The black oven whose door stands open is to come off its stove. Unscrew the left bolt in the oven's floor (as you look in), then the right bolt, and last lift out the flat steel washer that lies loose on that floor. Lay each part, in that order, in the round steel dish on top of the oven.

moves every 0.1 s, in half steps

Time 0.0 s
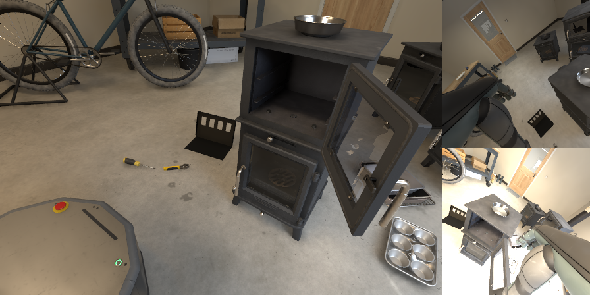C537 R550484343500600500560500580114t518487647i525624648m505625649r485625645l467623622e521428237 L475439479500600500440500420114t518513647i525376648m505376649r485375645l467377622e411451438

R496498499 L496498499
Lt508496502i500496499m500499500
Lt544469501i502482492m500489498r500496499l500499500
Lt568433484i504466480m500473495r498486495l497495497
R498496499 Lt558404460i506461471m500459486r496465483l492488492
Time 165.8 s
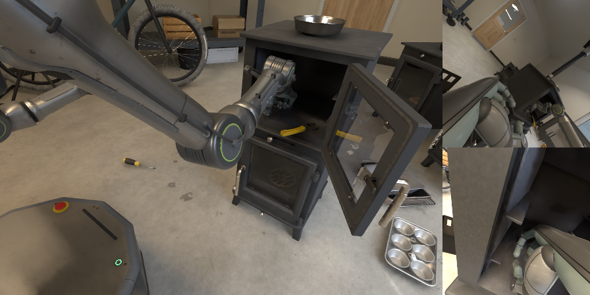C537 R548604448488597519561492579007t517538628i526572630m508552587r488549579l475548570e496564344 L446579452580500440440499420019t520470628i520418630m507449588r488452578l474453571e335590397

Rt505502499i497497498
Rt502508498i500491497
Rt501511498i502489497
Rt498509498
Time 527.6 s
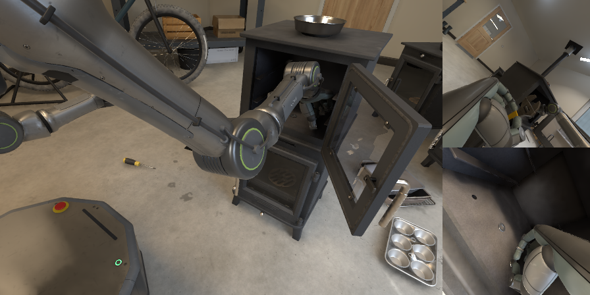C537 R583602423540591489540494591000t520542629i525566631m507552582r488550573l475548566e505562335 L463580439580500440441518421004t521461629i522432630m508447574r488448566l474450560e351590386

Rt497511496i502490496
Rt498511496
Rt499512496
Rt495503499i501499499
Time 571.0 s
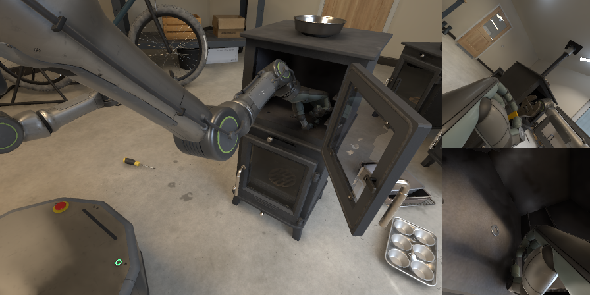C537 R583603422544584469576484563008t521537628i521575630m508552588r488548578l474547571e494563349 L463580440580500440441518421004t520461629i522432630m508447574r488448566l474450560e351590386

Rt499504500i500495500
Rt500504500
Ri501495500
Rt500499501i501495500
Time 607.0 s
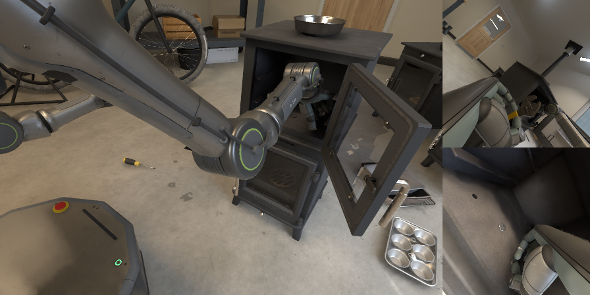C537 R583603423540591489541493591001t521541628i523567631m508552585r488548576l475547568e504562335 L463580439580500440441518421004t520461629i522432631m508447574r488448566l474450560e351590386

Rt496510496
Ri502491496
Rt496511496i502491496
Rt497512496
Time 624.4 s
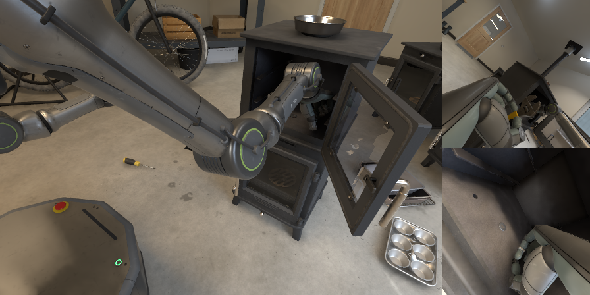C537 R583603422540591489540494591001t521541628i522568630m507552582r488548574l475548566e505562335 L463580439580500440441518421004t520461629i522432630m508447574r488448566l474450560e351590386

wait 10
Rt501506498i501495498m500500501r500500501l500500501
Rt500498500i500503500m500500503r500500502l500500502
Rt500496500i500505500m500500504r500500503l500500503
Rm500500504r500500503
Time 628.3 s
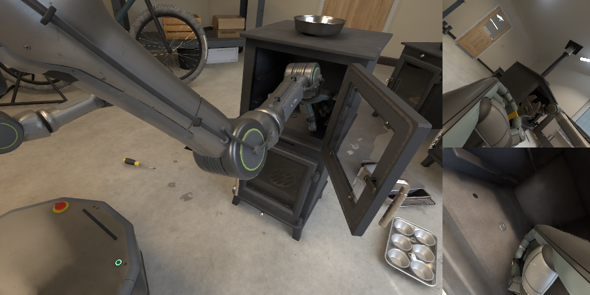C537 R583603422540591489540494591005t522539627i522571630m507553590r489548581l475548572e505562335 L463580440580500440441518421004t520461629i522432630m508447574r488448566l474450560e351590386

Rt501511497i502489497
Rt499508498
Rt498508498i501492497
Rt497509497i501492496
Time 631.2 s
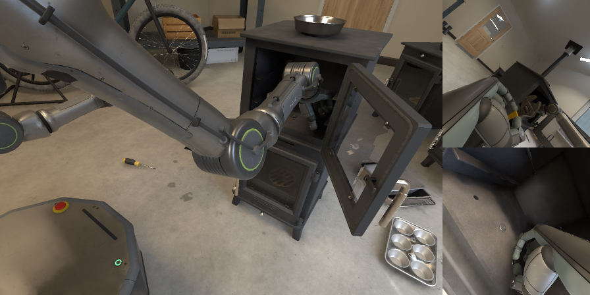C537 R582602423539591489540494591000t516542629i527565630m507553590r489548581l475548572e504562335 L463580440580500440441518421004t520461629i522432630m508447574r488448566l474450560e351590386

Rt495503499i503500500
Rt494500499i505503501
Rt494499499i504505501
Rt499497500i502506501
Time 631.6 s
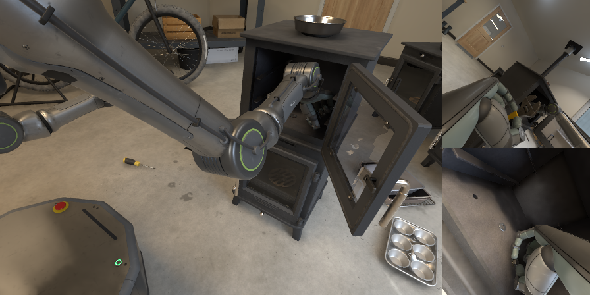C537 R583603422540591489540494591000t510543628i532566629m507553590r489548581l475548572e505562335 L463580439580500440441518421004t520461629i522432630m508447574r488448566l474450560e351590386

Rt505495500i496506501
Rt510495499i491505500
Rt511497500i490503500
Rt507500499i494499499
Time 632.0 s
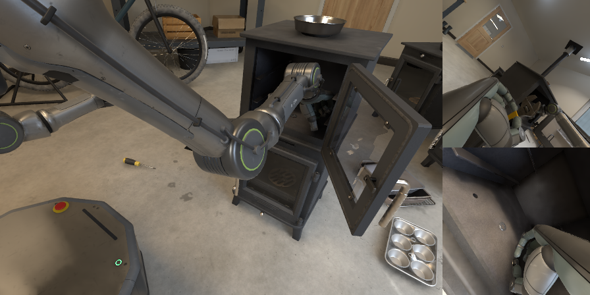C537 R583603422540591489540494591007t519537627i524572630m507553590r489548581l475548572e505562335 L463580440580500440441518421004t520461629i522432630m508447574r488448566l474450560e351590386

Rt503506499i498494499
Rt501510497i501490497
Rt499510497i502490497
hold
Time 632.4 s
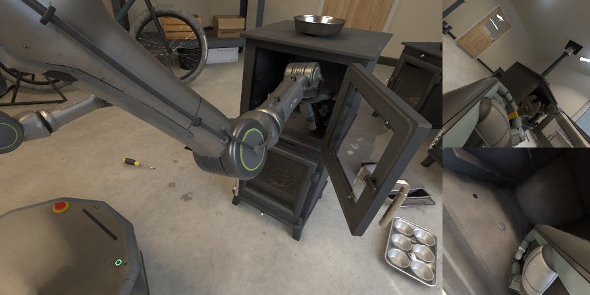C537 R583603422540591489540494591001t521541627i522568629m507553590r489548581l475548572e505562335 L463580439580500440441518421004t520461629i522432630m508447574r488448566l474450560e351590386

Rt499509497
Rt498509497i502492497
Rt497510496
Rt497510496i502492496
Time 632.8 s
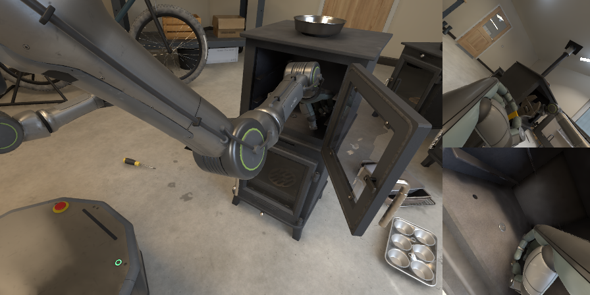C537 R583602423540591489540494591000t519542628i524567630m507553590r489548581l475548572e505562335 L463580439580500440441518421004t520461629i522432630m508447574r488448566l474450560e351590386

Rt498511496i502492496
Rt498511496i502491496
Rt499511496
Rt496502500i502499500
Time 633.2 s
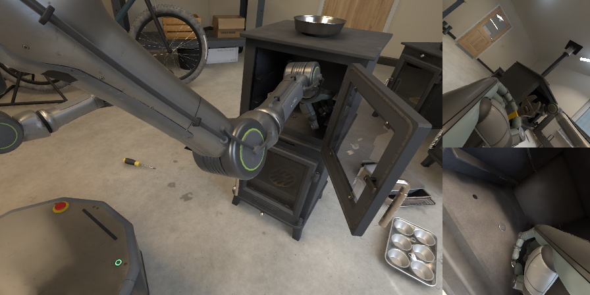C537 R583602422540591489540494591000t514543628i529565629m507553590r489548581l475548572e505562335 L463580439580500440441518421004t520461629i522432630m508447574r488448566l474450560e351590386

Rt496500499i503502500
Rt495498499i504504500
Rt498497500i503505501
Rt503495500i498505501
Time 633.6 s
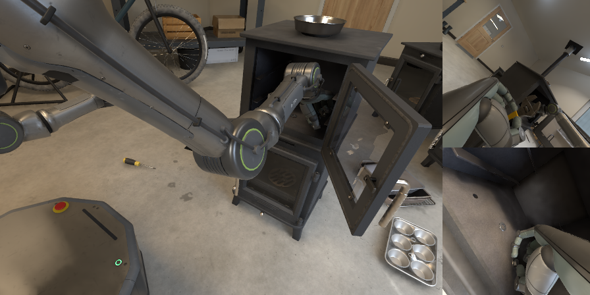C537 R583603422539591489540494591001t509542627i533568629m507553590r489548581l475548572e505562335 L463580440580500440441517421004t520461629i522432630m508447574r488448566l474450560e351590386

Rt508496500i492505501
Rt511496500i489504500
Rt508499500i492501500
Rt505503499i497496499
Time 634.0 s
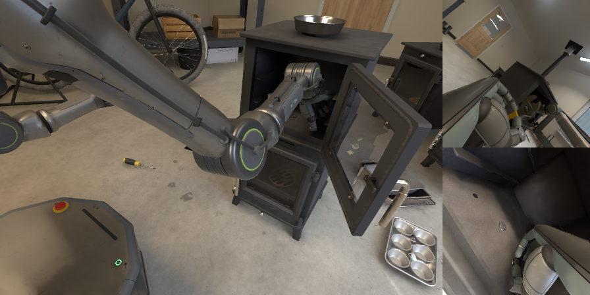C537 R583603422540591489540494591007t520537628i522573630m507553590r489548581l475548572e505562335 L463580440580500440441518421004t520461629i522432630m508447574r488448566l474450560e351590386

Rt502509498i501491498
Rt501511497i502489497
Rt499510497
Rt498509497i501492496
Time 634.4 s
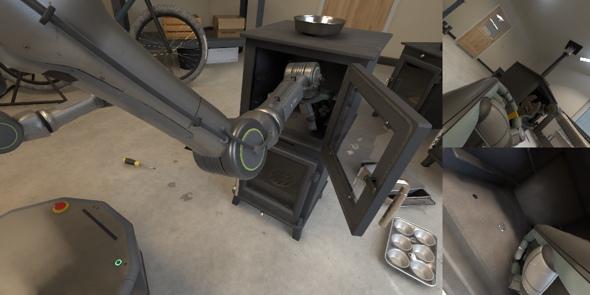C537 R583602422540591489540494591002t522541628i522568630m507553590r489548581l475548572e505562335 L463580439580500440441518421004t520461629i522432630m508447574r488448566l474450560e351590386

Ri502492496
Rt497509496
Rt497510496i503491496
Rt496511496
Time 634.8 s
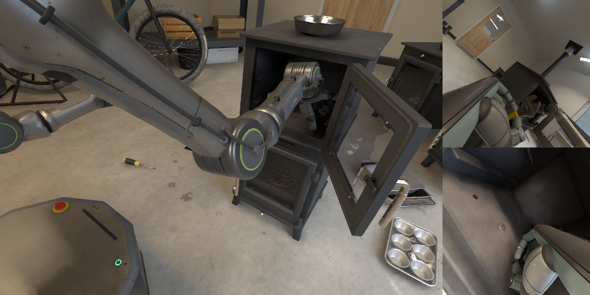C537 R582603423539591489540494591001t519541628i525567630m507553590r489548581l475548572e504562335 L463580439580500440441518421004t520461629i522432630m508447574r488448566l474450560e351590386

Ri502491496
Rt497512496i501491496
hold
Rt494502499i502501500
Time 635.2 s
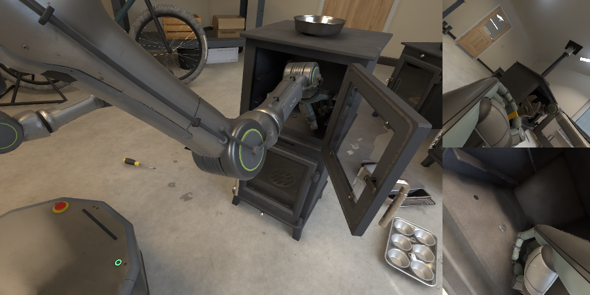C537 R582603422539591489540494591000t515543629i529563628m507553590r489548581l475548572e504562335 L463580440580500440441518421004t520461629i522432630m508447574r488448566l474450560e351590386

Rt494499499i504505501
Rt495498499i504506501
Rt500496500i500506501
Rt506496500i494506501
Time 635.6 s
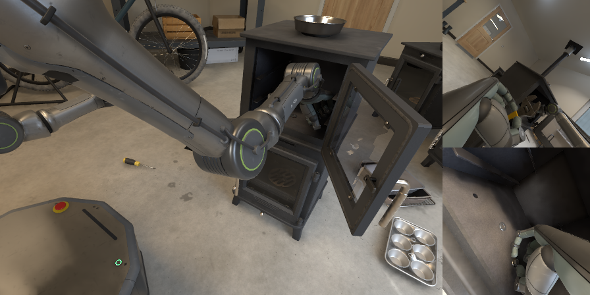C537 R583603422540591489540494591001t509541628i532568629m507553590r489548581l475548572e505562335 L463580440580500440441517421004t520461629i522432630m508447574r488448566l474450560e351590386

Rt511496500i490505501
Rt511497500i491503500
Rt506501499i495498499
Rt502507498i499493498
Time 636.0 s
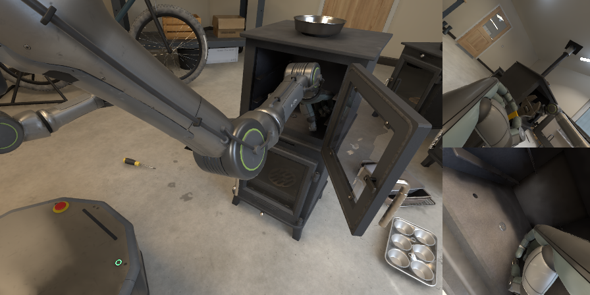C537 R583603422540591489540494591007t521537628i522572629m507553590r489548581l475548572e505562335 L463580440580500440441518421004t520461629i522432630m508447574r488448566l474450560e351590386

Rt501511497i501489497
Rt499510498i502490497
hold
Rt498509497
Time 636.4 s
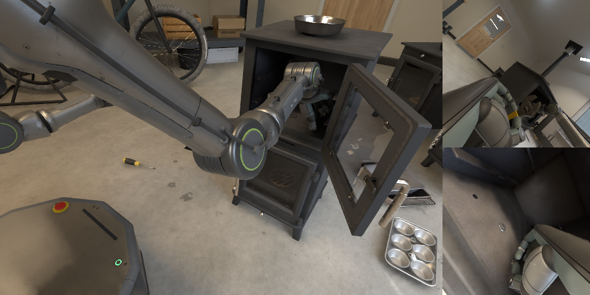C537 R583602422540591489540494591001t521541628i522567629m507553590r489548581l475548572e505562335 L463580439580500440441518421004t520461629i522432630m508447574r488448566l474450560e351590386

Ri502492496
Rt498509496i503492496
Rt497510496i503491496
Rt497511496
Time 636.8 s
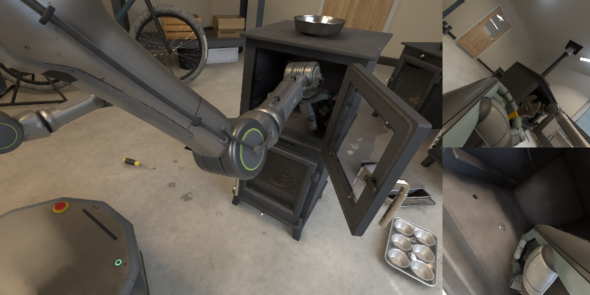C537 R583602422540591489540494591000t518542628i526566629m507553590r489548581l475548572e505562335 L463580439580500440441518421004t520461629i522432630m508447574r488448566l474450560e351590386

Rt498511496i501491496
Rt499511496
Rt496502500i502499500
Rt495500500i503502501
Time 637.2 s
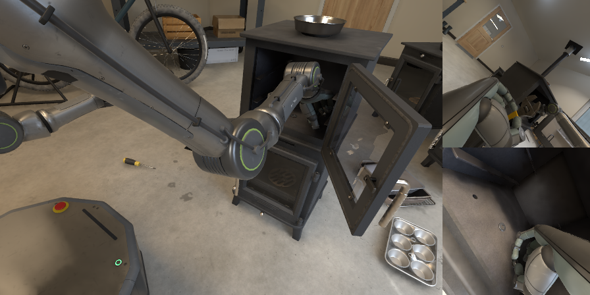C537 R583602422540591489540494591000t513543628i530564629m507553590r489548581l475548572e505562335 L463580439580500440441518421004t520461629i522432630m508447574r488448566l474450560e351590386

Rt496498500i504504501
Rt499496500i502505501
Rt504495500i497506501
Rt509496499i491506500
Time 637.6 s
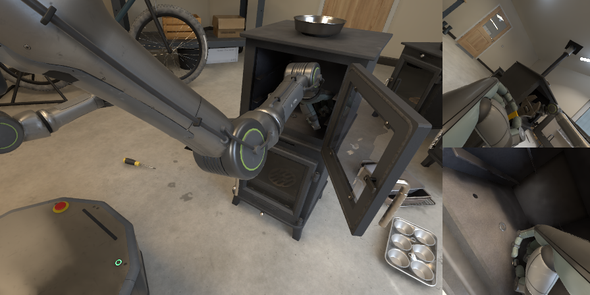C537 R583603422539591489540494591003t511540628i532569630m507553590r489548581l475548572e505562335 L463580440580500440441518421004t520461629i522432630m508447574r488448566l474450560e351590386

Rt511497500i490504500
Rt508499500i493500500
Rt504504499i498495499
Rt502510497i501490497
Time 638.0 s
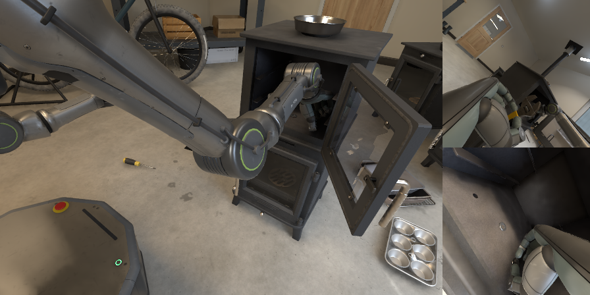C537 R583603422540591489540494591006t522538628i522571630m507553590r489548581l475548572e505562335 L463580440580500440441518421004t520461629i522432630m508447574r488448566l474450560e351590386

Rt501511497i502489497
Rt499510497i501491497
Rt498509497
Rt497509496i502492495
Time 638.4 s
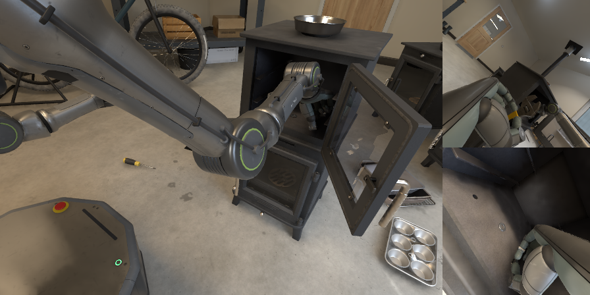C537 R583602423540591489540494591002t521541628i522568630m507553590r489548581l475548572e505562335 L463580439580500440441518421004t520461629i522432630m508447574r488448566l474450560e351590386

Rt497510496
Rt496510496i503491496
Rt497511496i503490496
Rt497512496
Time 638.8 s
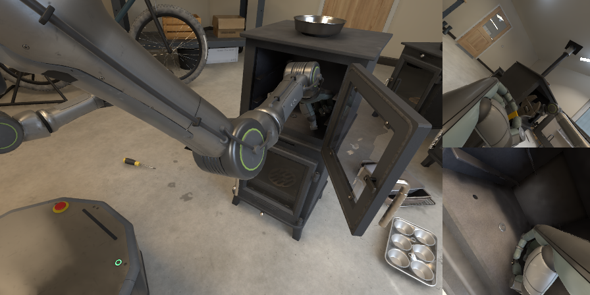C537 R583602423540591489540494591001t517541628i527567630m507553590r489548581l475548572e505562335 L463580439580500440441518421004t520461629i522432630m508447574r488448566l474450560e351590386

Ri500490496
hold
Rt496502499i503501500
Rt494499499i504504500
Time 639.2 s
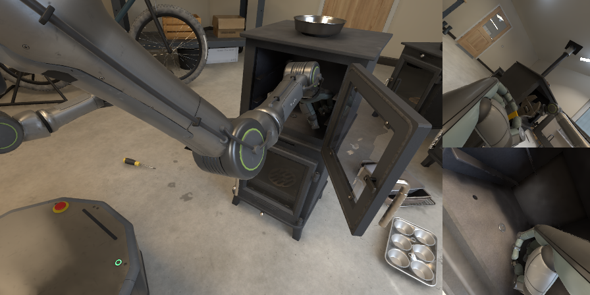C537 R582602423540591489540493591000t513543629i530564629m507553590r489548581l475548572e505562335 L463580440580500440441518421004t520461629i522432630m508447574r488448566l474450560e351590386

Rt496498499
Rt501495500i499506501
Rt508495500i493505501
Rt511496500i490505501
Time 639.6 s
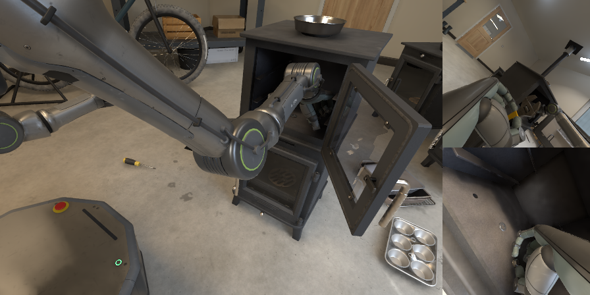C537 R583603422540591489540494591005t512539628i530570630m507553590r489548581l475548572e505562335 L463580440580500440441518421004t520461629i522432630m508447574r488448566l474450560e351590386

Rt510498500i492502500
Rt506503499i496497499
Rt502508498i499492498
Rt501511497i501489497
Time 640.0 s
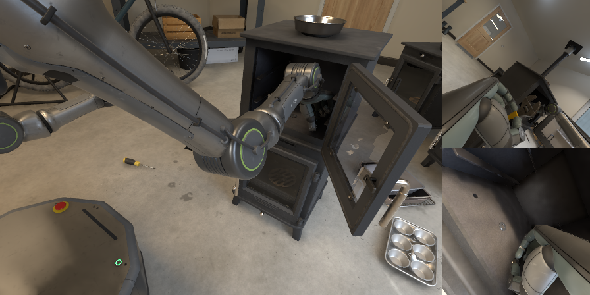C537 R583603422540591489540494591004t522539627i522570629m507553590r489548581l475548572e505562335 L463580439580500440441518421004t520461629i522432630m508447574r488448566l474450560e351590386

Rt499510497i502490497
Rt498508497
Rt498509497i502492496
Rt497509497i502492496
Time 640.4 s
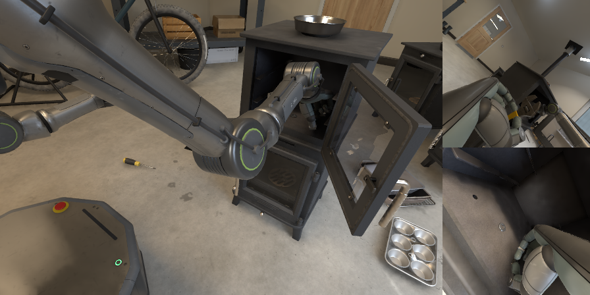C537 R583602423540591489540494591001t521541628i523567630m507553590r489548581l475548572e505562335 L463580439580500440441518421004t520461629i522432630m508447574r488448566l474450560e351590386

Rt497510496i502492496
Rt496510496i502491496
Rt497511496i502491496
Rt497511496
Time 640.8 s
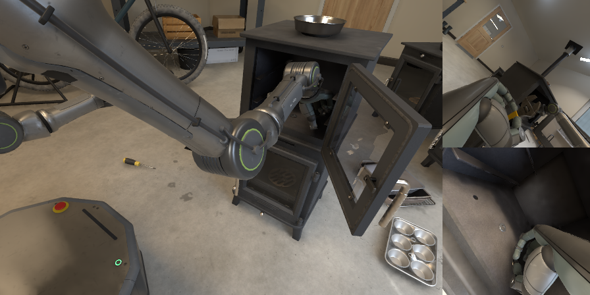C537 R582602423540591489540494591000t516542628i527566630m507553590r489548581l475548572e504562335 L463580439580500440441518421004t520461629i522432630m508447574r488448566l474450560e351590386

Rt499511497
Rt496502500i502500500
Rt495500500i504503500
Rt495498499i504504500
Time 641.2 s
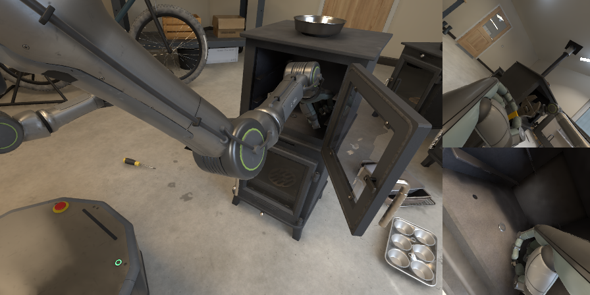C537 R583602422540591489540494591000t511544628i530564629m507553590r489548581l475548572e505562335 L463580440580500440441518421004t520461629i522432630m508447574r488448566l474450560e351590386

Rt499496500i501505501
Rt505495500i495505501
Rt511496500i491505501
Rt511497500i490504500
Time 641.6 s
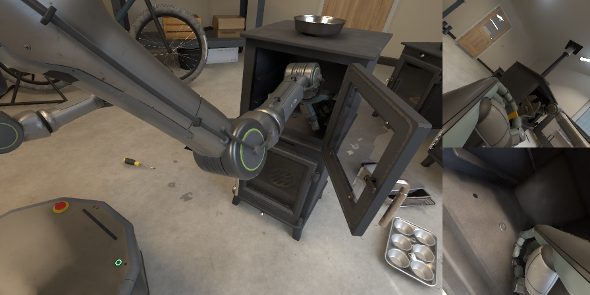C537 R583603422540591489540494591005t515539628i527571630m507553590r489548581l475548572e505562335 L463580440580500440441518421004t520461629i522432630m508447574r488448566l474450560e351590386

Rt507500499i494499499
Rt503505498i498494498
Rt501510497i501489497
Rt499510498i502489497
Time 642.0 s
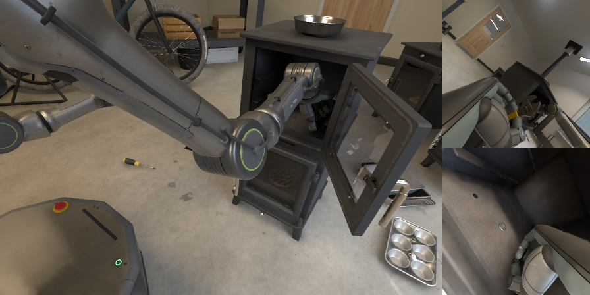C537 R583603422540591489540494591002t521540627i522568629m507553590r489548581l475548572e505562335 L463580439580500440441518421004t520461629i522432630m508447574r488448566l474450560e351590386

Rt499509498
hold
Rt498509496i502492495
Rt497510496i503491495
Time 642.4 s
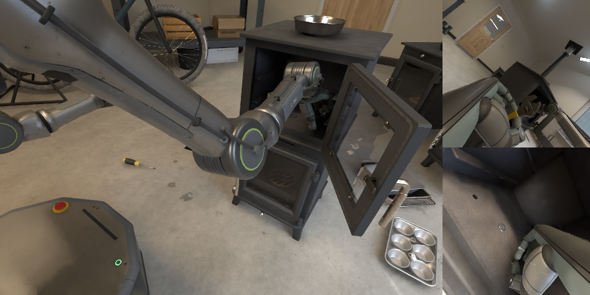C537 R583602422540591489540494591001t521541628i522568630m507553590r489548581l475548572e505562335 L463580439580500440441518421004t520461629i522432630m508447574r488448566l474450560e351590386

Rt496511496
Ri503490496
Rt497512496
hold
